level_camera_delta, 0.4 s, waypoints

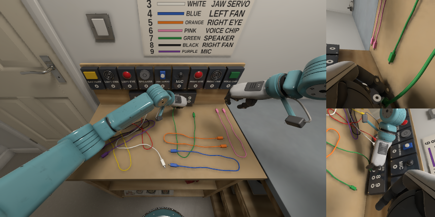R 272 300 313, 24 91 35, -82 0 57, 11, tips 15 29 124, 15 66 126, 6 43 74. L 71 435 449, -7 79 61, -99 0 -11, 0, tips 10 -48 119, 29 -54 126, 6 -36 72. Base. Head 0 46. Camera 494, 0 72 70, 100 0 0

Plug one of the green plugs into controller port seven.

R500500500500500500499t500500500i500501500m500500500 L498500515500500500501t508491496i490512495m500500500 E501500
